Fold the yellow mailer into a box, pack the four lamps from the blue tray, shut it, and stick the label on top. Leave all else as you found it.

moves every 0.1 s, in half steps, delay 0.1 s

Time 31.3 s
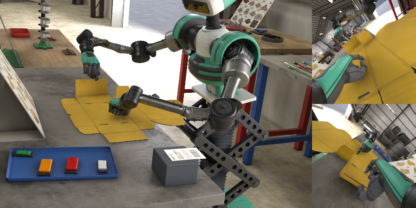C520 R440654741507598482538481410025t518519606i516574607m506544574r490540566l479539560e488635816 L477679681488596526539528412000t533422595i529389621m505460564r490463559l478462554e569643626

R481498465508528498500t498500500
R483516448509534495500
R483518445510536497500
R483518445508538498500
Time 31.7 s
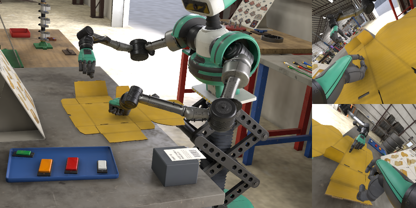C520 R437655733506599487516486402025t516519606i516574607m506544574r490540566l479539560e487635813 L477679681488596526539528412000t533422595i529389621m505460564r490463559l478462554e569643626

R483518445508538498500
R483518445508536498500
R483518445508536498500
R483518445508536498500
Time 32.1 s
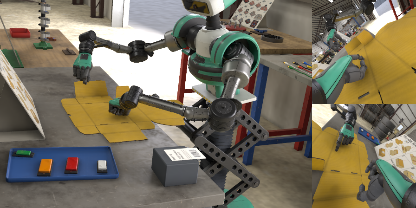C520 R434658722505600492489492401025t516519606i516574607m506544574r490540566l479539560e485636808 L477679681488596526539528412000t533422595i529389621m505460564r490463559l478462554e569643626

R483516445508538498500
R481518446508538498500 Li496530506
R481518446508536498500
R483518445508536498500
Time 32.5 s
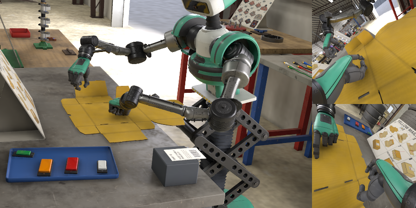C520 R431661711506600496462499407025t516519606i516574607m506544574r490540566l479539560e483636799 L477679681488596526539528412000t533422595i529389621m505460564r490463559l478462554e569643626

R483518445508538498500
R483520445509538499500
R483520445511536498500
R481520446510536497500
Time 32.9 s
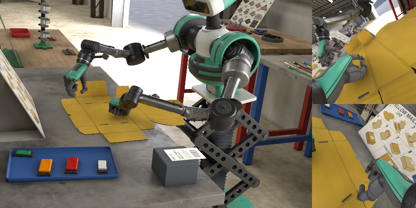C520 R427665699508600501439506421025t516519606i516574607m506544574r490540566l479539560e482634787 L477679681488596526539528412000t533422595i529389621m505460564r490463559l478462554e569643626

R481518446508536498500
R483520445508536498500
R483520445508536498500
R483524452508534498500
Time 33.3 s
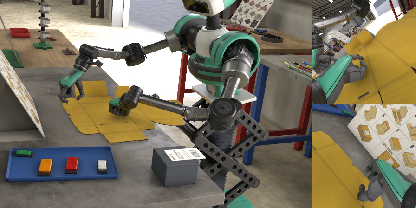C520 R424668688511599504420511441025t516519606i516574607m506544574r490540566l479539560e482631772 L477679681488596526539528412000t533422595i529389621m505460564r490463559l478462554e569643626

R485530460509528499500
R490540476504516500500
R496546489
R496534498500502500500 Li496531506
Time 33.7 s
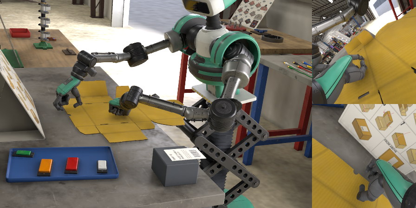C520 R423675683512599506413514452025t516519606i516574607m506544574r490540566l479539560e485630762 L477679681488596526539528412000t533422595i529389621m505460564r490463559l478462554e569643626

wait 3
Ri500501501
R497506499
R497508499
R497508499502500499500
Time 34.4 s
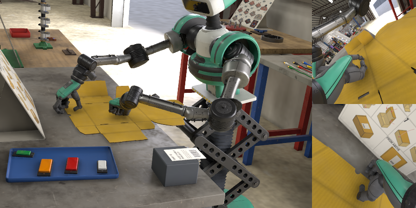C520 R423676683512599506413513453025t516519606i517574607m506544574r490540566l479539560e485630762 L477679681488596526539528412000t533422595i529389621m505460564r490463559l478462554e569643626

hold
Ri499501501
hold
Li497531506
hold
R501506502i499502501
R508506505
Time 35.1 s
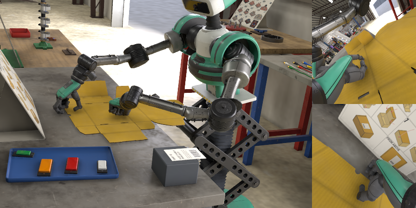C520 R423676683512599506413513453025t516519606i516575607m506544574r490540566l479539560e485630762 L477679681488596526539528412000t533422595i529389621m505460564r490463559l478462554e569643626

R514506508
R514506508
R514506508i500500501
R514506508
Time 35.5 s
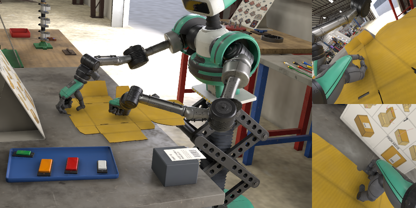C520 R426676684511599506413513453026t516519606i516576608m506544574r490540566l479539560e485633766 L477679681488596526539528412000t533422595i529389621m505460564r490463559l478462554e569643626

R511506507i500499501
Ri500496500
Ri500493500
Ri501492499
Ri501490499
Ri501489498
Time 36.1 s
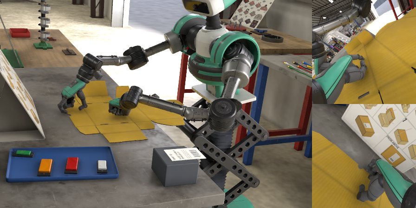C520 R428676685511599506413513453028t516519606i515580609m506544574r490540566l479539560e484634768 L477679681488596526539528412000t533422595i530389621m505460564r490463559l478462554e569643626

Ri501488498
R505508504i502488498
R510508505i502487498
R513508506i502486497 Li495531506
Ri502484496
Ri502483495
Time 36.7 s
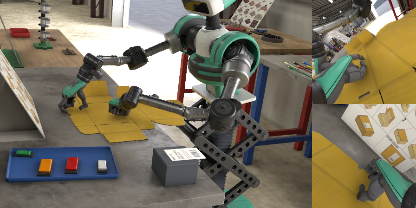C520 R428675686511599506413513453029t516519606i515581609m506544574r490540566l479539560e484634769 L477679681489596526539528412000t533422595i531389621m505460564r490463559l478462554e569643626

Ri503482495
Ri503481494
Ri503480494 Li493531506
Ri503480493
Ri503479493
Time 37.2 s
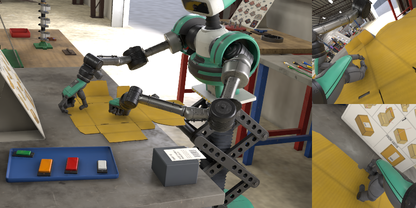C520 R428675686511599506413513453028t516519606i515580609m506544574r490540566l479539560e484634769 L477679681489596526539528412000t533422595i531389621m505460564r490463559l478462554e569643626

R497502499500500500500i504478492
R503498501
R513496502501498497500i503480492 Li492531506
R518494503i503482492
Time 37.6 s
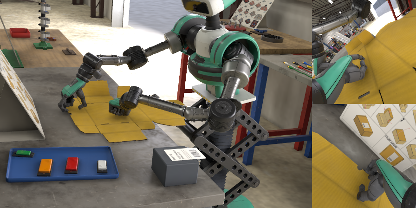C520 R427674686511599506412513454025t516519606i516575608m506544574r490540566l479539560e484634769 L477679681489596526538528412000t533422595i531389621m505460564r490463559l478462554e569643626

R517492501
R516490500
R519488500i503481492 Li490531506
R520484502
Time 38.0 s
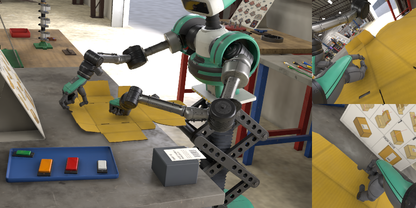C520 R428671687511599506412513454026t516519606i516576608m506544574r490540566l479539560e484633770 L478679681489596526538529412000t533422595i531389621m505460564r490463559l478462554e569643626

R523484503i504480492
R526484505
R530484508i504479492 Li490531506
R536488509
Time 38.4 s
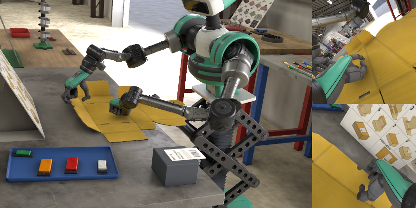C520 R431665688510599505412512454025t516519606i517574605m506544574r490540566l479539560e483633772 L478679682489596526537528412000t533422595i531389621m505460564r490463559l478462554e569643626

R539492511 Li490531506
R542498512i502487498
R541502510i500496503 Li490531506
R539504511i499502506 Li491531506
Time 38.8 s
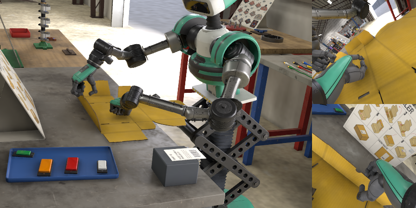C520 R439660691511599505412512453016t516519606i520557598m506544574r490540566l479539560e483634776 L478679682489596526537528412000t533422595i529389621m505460564r490463559l478462554e569643626

R539504514i498507508
R532512518503488498500i497510508
R518522522503474498500i497512508
R513532529502464496500i497513507
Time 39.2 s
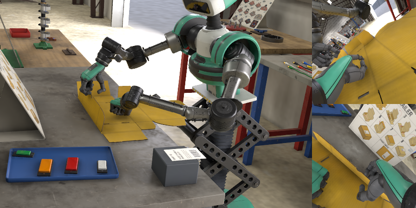C520 R446659694510599506417512445019t516519606i519562602m506544574r490540566l479539560e483637782 L479679682489596526537528412000t533422595i528388620m505460564r490463559l478462554e569643626

R518538538502462496500i496515508e504514558
R528540539502466496500i497512504 Li493532506
R535542535502474499500
R527538526502484499500
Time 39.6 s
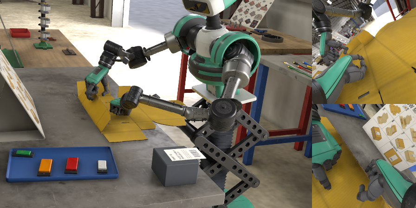C520 R452666702508599509432512427028t516519606i515581610m506544574r490540566l479539560e485640793 L478679682489596526537528411000t533422595i528388621m505460564r490463559l478462554e569643626

R512524512i500497500
R503520505i501492500 Li493532506
Ri501489500
Ri501487499
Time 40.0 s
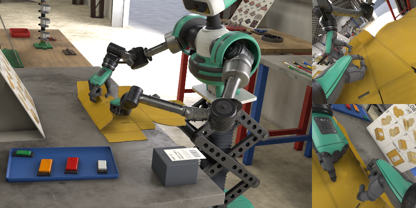C520 R454667703507599508434511426031t516519606i515585609m506544574r490540566l479539560e486641796 L478679682489596526537528412000t533422595i529388620m505460564r490463559l478462554e569643626

Ri502485499
Ri502483498
Ri502482498
Ri502481497
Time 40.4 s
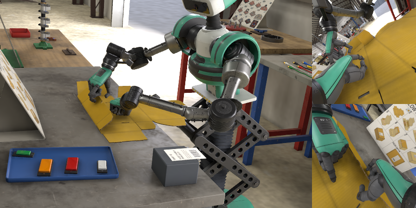C520 R453667703507599508434511426030t516519606i515584609m506544574r490540566l479539560e486641795 L478679681489596526537528412000t533422595i529388620m505460564r490463559l478462554e569643626

Ri503479497
Ri503478496
Ri503478495 Li492533506
Ri503478494
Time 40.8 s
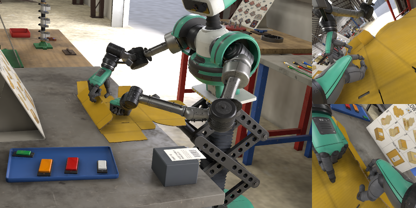C520 R453667703507599508434511426028t516519606i515580608m506544574r490540566l479539560e486641795 L478679682489596526537528412000t533422595i529388620m505460564r490463559l478462554e569643626

Ri503478494
hold
Ri503482495
Ri503483496
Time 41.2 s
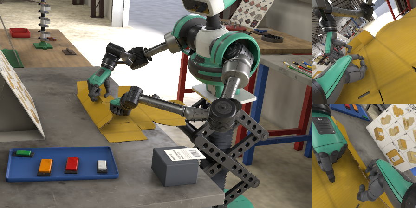C520 R453667703507599509433511426025t516519606i517574606m506544574r490540566l479539560e486641795 L478679682489596526537528412000t533422595i529388620m505460564r490463559l478462554e569643626

R503510501504500495500
R488492488504506495500i502485497
R474478476502514496500i502488498
R466474467502524499500i500495500
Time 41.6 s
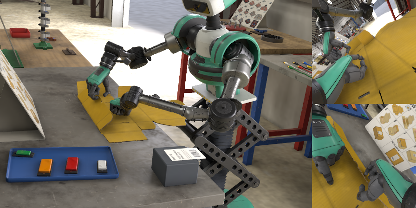C520 R450664701510599509430513430018t516519606i519560604m506544574r490540566l479539560e484639791 L478679682489596526537528412000t533422595i529389621m505460564r490463559l478462554e569643626

R464476463502530499500i499502502
R460484461500532500500i499506503
R459480462500530500500i498508502
R463462469500522500500i498509502
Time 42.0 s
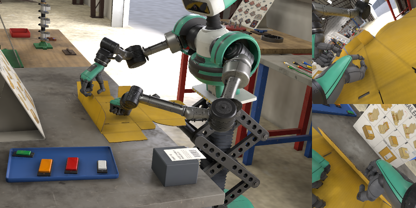C520 R443659693512599507416514448020t516519606i518565606m506544574r490540566l479539560e482635779 L478679682489596526538528412000t533422595i529389621m505460564r490463559l478462554e569643626

R465454484498508501500i498508501 Li492533505
R464474514497488502500i499507501
R464496538497472502500
R462506546495466503500
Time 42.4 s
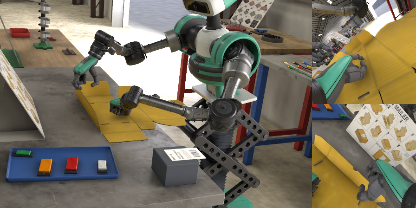C520 R437652695511599506419512442025t516519606i516574608m506544574r490540566l479539560e481631780 L478679682489596526537528412000t533422595i529389621m505460564r490463559l478462554e569643626

R462506546495466503500
R462506546495466503500
R464506545497464502500e499496545
R464506545496466500500 Li492531506
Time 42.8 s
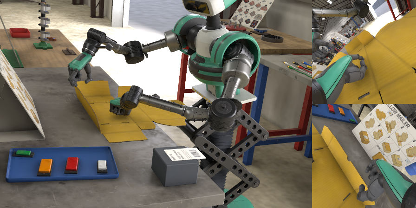C520 R430652706506600505437508423025t516519606i516574608m506544574r490540566l479539560e481632790 L478679682489596526537528412000t533422595i529389621m505460564r490463559l478462554e569643626

R464504545494466501500
R464506545495466503500
R462506546497466502500
R464506545496466500500
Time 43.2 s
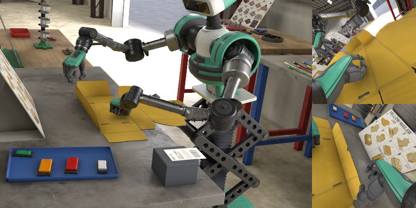C520 R423652716503600503459504409025t516519606i516574608m506544574r490540566l479539560e481631796 L478679682489596526537528412000t533422595i529388620m505460564r490463559l478462554e569643626

R462506546496466500500
R463508548497466502500
R462506546497466502500 Li492531506
R464506545497466502500
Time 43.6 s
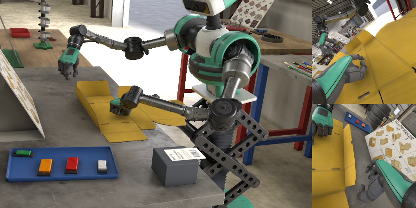C520 R416653726502600500483500401025t516519606i516574608m506544574r490540566l479539560e480629797 L478679682489596526537528412000t533422595i529388620m505460564r490463559l478462554e569643626

R464504545497464502500
R464506545497464502500
R469506537497472502500
R481506519498484501500
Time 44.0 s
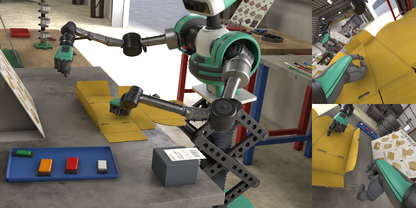C520 R410653736500600497507497400025t516519606i516574608m506544574r490540566l479539560e478623794 L478679682489596526537528412000t533422595i529388620m505460564r490463559l478462554e569643626

R490504503
hold
hold
hold
hold
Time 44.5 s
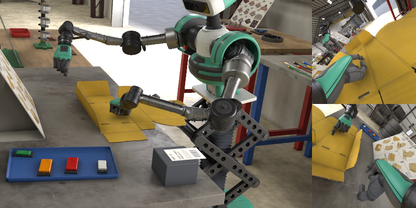C520 R410653736500600497510497401025t516519606i516574608m506544574r490540566l479539560e477622793 L478679682489596526537528412000t533422595i529388620m505460564r490463559l478462554e569643626

R493506497
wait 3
Rt502501501i500502501
Rt517511504i499515506m499500512r500499504
Rt540529500i501540506m498520541r499504527l500499509
Rt548548487i504553497m497570548r495540553l494516536 Li492530506
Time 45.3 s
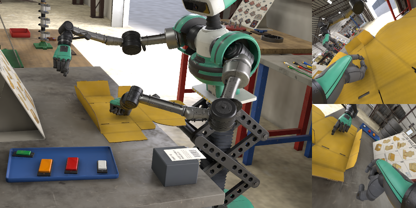C520 R409653736500600497510497401024t526524610i516584612m506543582r490539568l479539560e477622793 L478679682489596526537528412000t533422595i529388620m505460564r490463559l478462554e569643626

Rt534560472i510547486m499602518r492593536l484556541
Rt504559465m500584490r492598503l479579517
Rt489540475i506511491r498565478l486563493
Rt489518487i503504497l493531483
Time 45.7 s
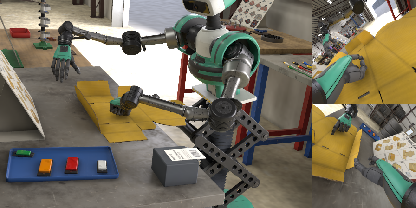C520 R410653736500600497510497401033t569593579i525638602m504644611r482632609l461603601e477622793 L478679682489596526537528412000t533422595i529388620m505460564r490463559l478462554e569643626

Rt495500504i502496504m500485510r501500500l499509492
Rt493490514i503488511m500435518r502458521l501488508
Rt485483519i502476518m501398486r506409506l511443513
Rt476482515i502480514m501415449r507403460l518420483
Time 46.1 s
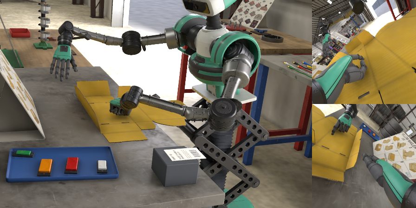C520 R409653736500600497510497401007t556596583i528632608m504605626r484617616l460611595e477622793 L478679682489596526537528412000t533422595i529388620m505460564r490463559l478462554e569643626

Rt480487508m501458441r505440441l516438457
Rt487493502i500491504
Rt496497500l503498478
Rt499497500m500500497r500501494
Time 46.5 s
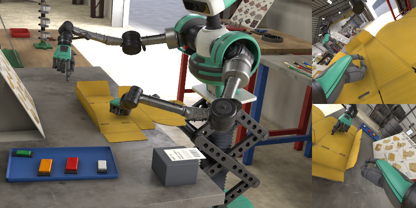C520 R409653736500600497510497401000t533581594i529612620m505540566r490537563l478537560e477622793 L478679682489596526537528412000t533422595i529388620m505460564r490463559l478462554e569643626

R496518498500502500500l500500496
R502554496500504500500
R513580499499504498500
R530574508
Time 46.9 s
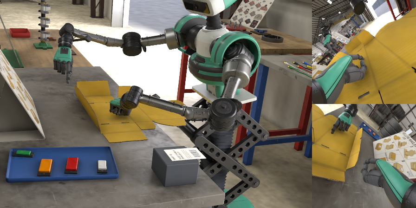C520 R411660736500600497508497400000t533578594i529610621m505540564r490538559l478537555e479628795 L478679682489596526537528412000t533422595i529388620m505460564r490463559l478462554e569643626

R548552518497504499500e532550569
R564530525495508499500
R576514522490512499500i500499501 Li492530507
R581506507486514499500
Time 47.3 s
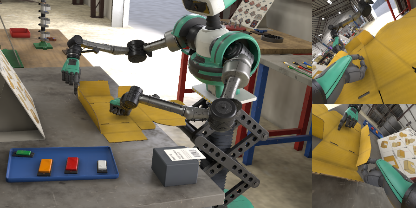C520 R423668740499600494503494400000t533578595i528610621m505540564r490538558l478537555e489638813 L478679682489596526537528412000t533422595i529388620m505460564r490463559l478462554e569643626

R580504485485516498500
R570504461482518497500 Li492529506
R557506443481520500500
R538510428481524500500i502502499
